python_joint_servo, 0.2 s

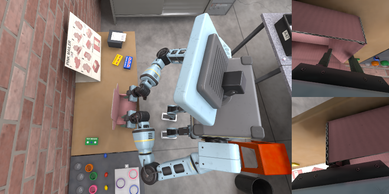R joints 56 28 -67 108 11 -82 67, 503 -108 27, 61 0 -79, -1 100 -1, 9. L joints 72 25 -83 108 18 -90 80, 499 86 56, 61 9 -79, -3 100 9, 52. Torso joints 470. Base. Camera 388 207 1092, -3 -29 -96, -100 -7 6
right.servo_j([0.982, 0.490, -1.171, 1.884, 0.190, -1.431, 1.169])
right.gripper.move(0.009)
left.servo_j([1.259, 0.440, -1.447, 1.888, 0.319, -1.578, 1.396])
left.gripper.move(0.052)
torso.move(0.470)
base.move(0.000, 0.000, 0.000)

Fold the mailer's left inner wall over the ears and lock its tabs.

right.servo_j([0.982, 0.491, -1.172, 1.888, 0.182, -1.431, 1.170])
right.gripper.move(0.000)
left.servo_j([1.254, 0.440, -1.482, 1.858, 0.300, -1.559, 1.401])
left.gripper.move(0.041)
